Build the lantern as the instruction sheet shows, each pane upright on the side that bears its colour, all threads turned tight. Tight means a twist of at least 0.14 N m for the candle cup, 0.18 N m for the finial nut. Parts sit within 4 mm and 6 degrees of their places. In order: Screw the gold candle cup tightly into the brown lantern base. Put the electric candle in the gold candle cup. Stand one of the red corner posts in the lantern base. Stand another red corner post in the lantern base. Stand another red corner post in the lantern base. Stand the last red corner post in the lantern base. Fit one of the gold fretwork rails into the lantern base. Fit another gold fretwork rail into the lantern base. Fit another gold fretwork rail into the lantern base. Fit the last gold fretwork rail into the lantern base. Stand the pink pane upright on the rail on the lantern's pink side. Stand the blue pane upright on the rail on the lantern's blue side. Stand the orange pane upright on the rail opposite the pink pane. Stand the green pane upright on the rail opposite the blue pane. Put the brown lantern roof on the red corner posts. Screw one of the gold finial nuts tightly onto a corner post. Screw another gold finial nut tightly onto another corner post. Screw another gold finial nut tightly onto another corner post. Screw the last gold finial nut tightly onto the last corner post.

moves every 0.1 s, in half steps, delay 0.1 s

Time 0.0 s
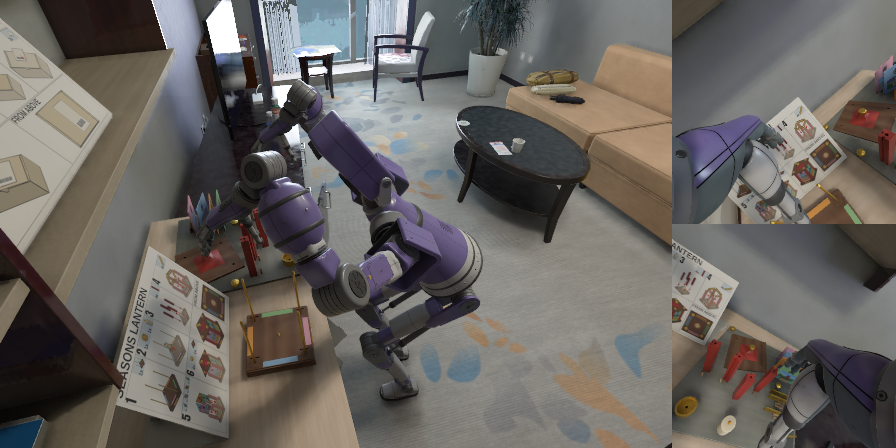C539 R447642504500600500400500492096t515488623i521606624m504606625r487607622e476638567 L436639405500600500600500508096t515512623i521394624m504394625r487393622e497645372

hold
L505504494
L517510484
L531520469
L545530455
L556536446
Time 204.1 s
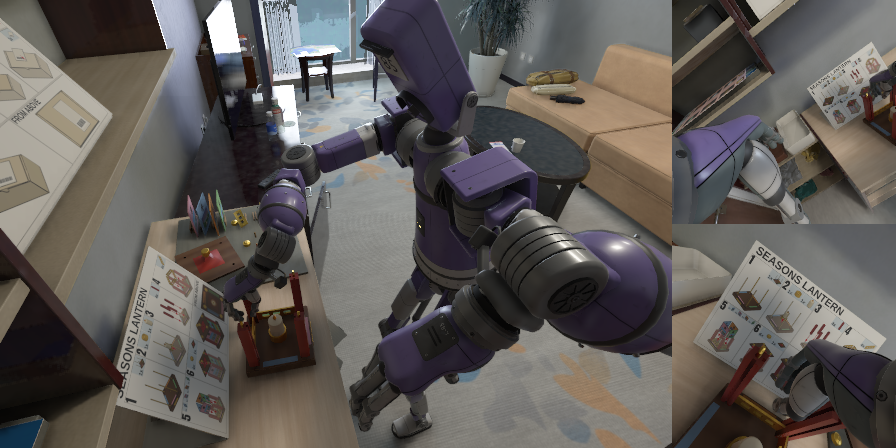C539 R437680390500600499402500479014t515533624i524561625m506561626r490540566e470625471 L517609303500600500597500522096t515512623i521394624m504394625r487393622e601600323

R494410553e485452553
R492424574
R488448595
R486470605
R485488611501498498500e507492606
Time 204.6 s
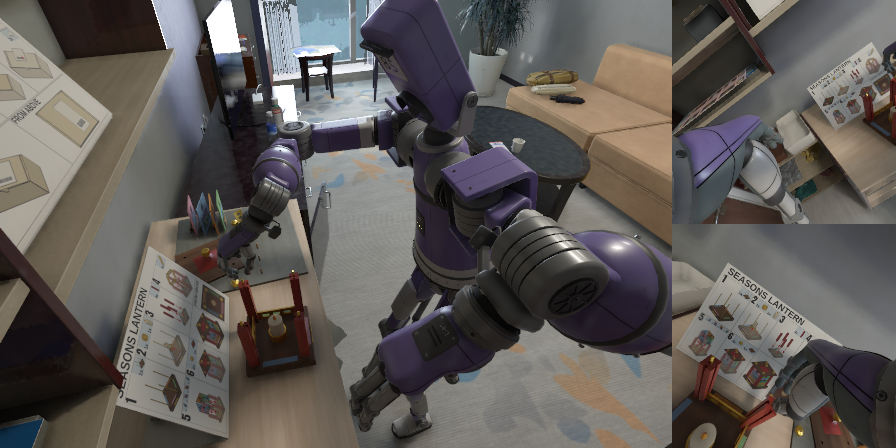C539 R434662410500600499402500479014t515533624i524561625m506561626r490540566e468617492 L517609303500600500597500522096t515512623i521394624m504394625r487393622e601600323

R486496609e514492606
R485500614e523496606
R486500612502498501500e530498600
R485500611e538498598
R484502613e545498594
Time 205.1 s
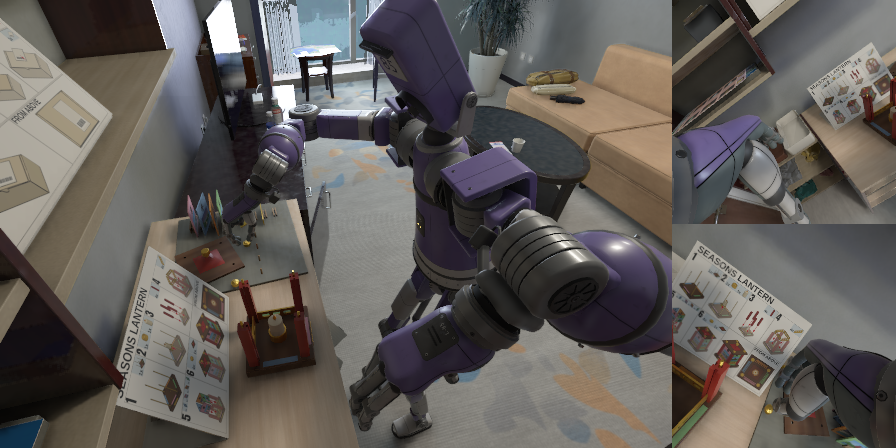C539 R430662440500600499403500477014t515533624i524561625m506561626r490540566e475616519 L517609303500600500597500522096t515512623i521394624m504394625r487393622e601601323

R485500611e549496590
R487502610e553496582
R486500612501498498500
R484498613
R485502611
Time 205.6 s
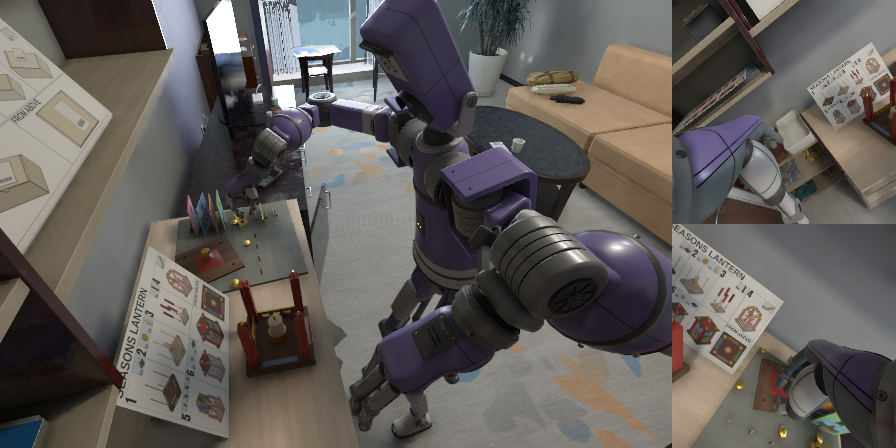C539 R426662469500600500403500476014t515533624i524561625m506561626r490540566e489615541 L517609303500600500597500522096t515512623i521394624m504394625r487393622e601601323

R485500611
R486500612
R486500612500498500500
R486500609
R484500613
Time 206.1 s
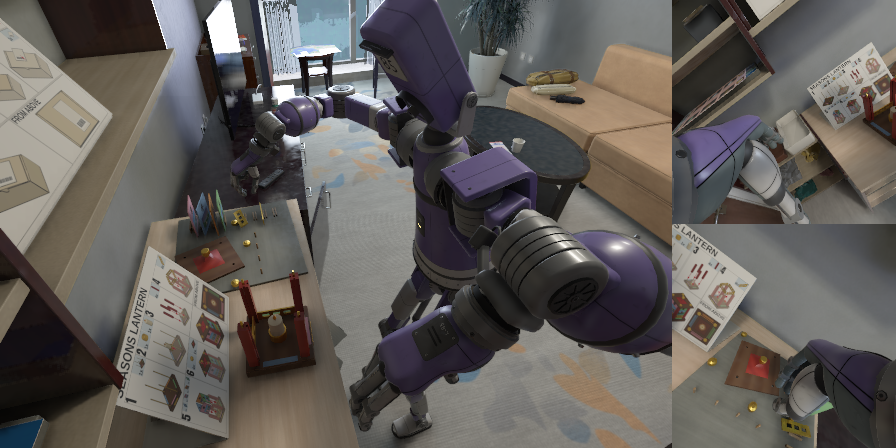C539 R423662499500600499403500475014t515533624i524561625m506561626r490540566e504614553 L517609303500600500597500522096t515512623i521394624m504394625r487393622e601601323

R487506610
R486514609502498501500
R486534603
R487556592
R491578572
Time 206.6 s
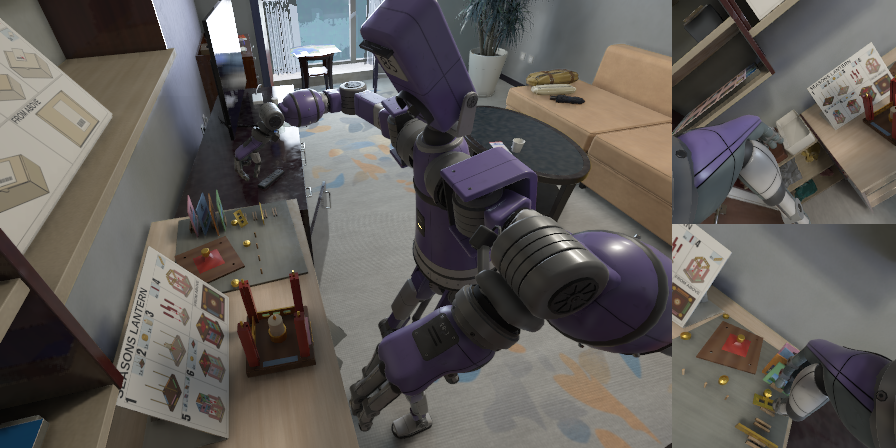C539 R419669526500600500403500474014t515533624i524561625m506561626r490540566e512614558 L517609303500600500597500522096t515512623i521394624m504394625r487393622e601601323

R494596548
R496608525e482516491
R497610510
R499606502
R502598501
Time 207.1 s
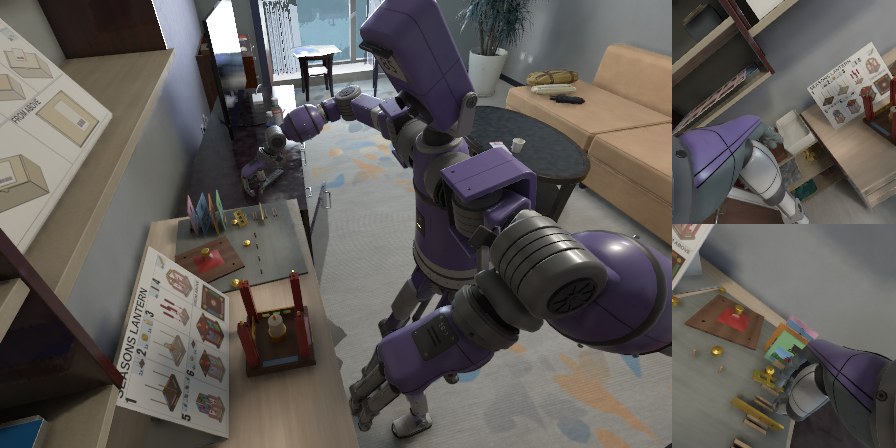C539 R418696533500600500403500474014t515533624i524561625m506561626r490540566e508620555 L517609303500600500597500522096t515512623i521394624m504394625r487393622e601601323

R500572500
R500546500
R500520500
hold
R500500500
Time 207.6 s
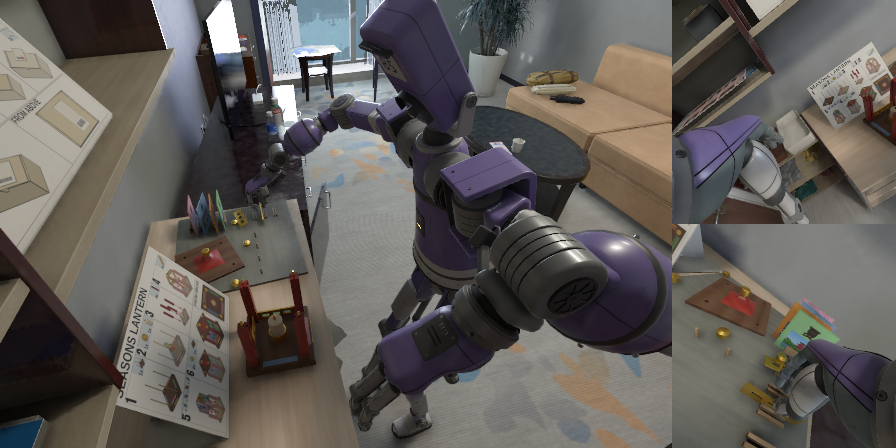C539 R418707533500600500403500474014t515533624i524561625m506561626r490540566e505624553 L517609303500600500597500522096t515512623i521394624m504394625r487393622e601601323

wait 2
R500508500
R501518498
R503526499
R500528500
R500526500
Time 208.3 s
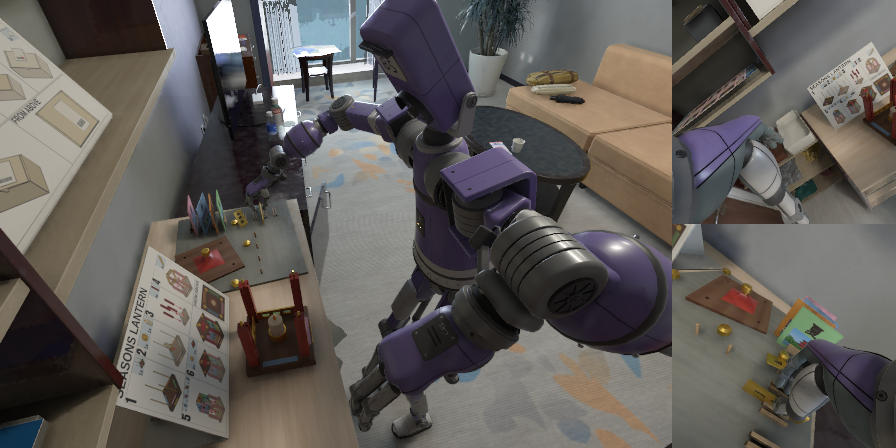C539 R418711533500600500403500474014t515533624i524561625m506561626r490540566e504626552 L517609303500600500597500522096t515512623i521394624m504394625r487393622e601601323

R500518500
R502510501
R500504500
hold
hold
